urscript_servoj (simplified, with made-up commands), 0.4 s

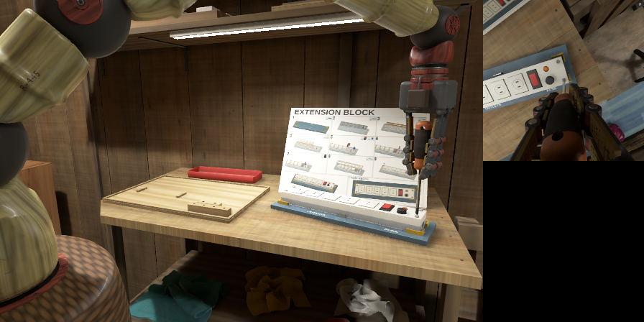R joints 29 43 13 51 0 72 163, 706 -378 960, 0 0 -100, -22 -98 0, 27. Torso joints 140. Base. Camera -48 -530 1130, 74 64 -21, 65 -76 -2
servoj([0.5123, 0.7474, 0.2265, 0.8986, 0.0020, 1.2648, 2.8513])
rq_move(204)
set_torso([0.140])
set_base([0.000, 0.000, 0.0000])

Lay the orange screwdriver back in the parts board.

servoj([0.5126, 0.7484, 0.2210, 0.8924, 0.0019, 1.2743, 2.8502])
rq_move(255)
